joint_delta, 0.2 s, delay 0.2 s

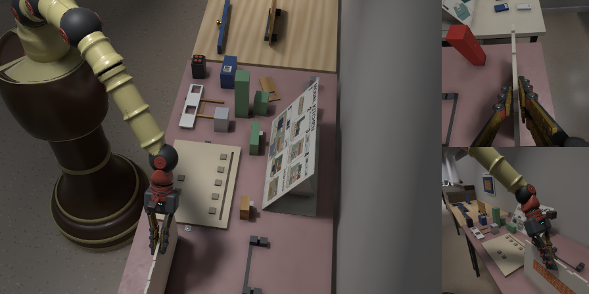R joints 51 56 15 62 -53 34 -89, 471 -739 209, -11 -57 -82, -98 19 0, 12. Torso joints 400. Base. Camera 675 -1372 1511, -1 61 -79, 100 -1 -2

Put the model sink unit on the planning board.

R500500500500501500498524
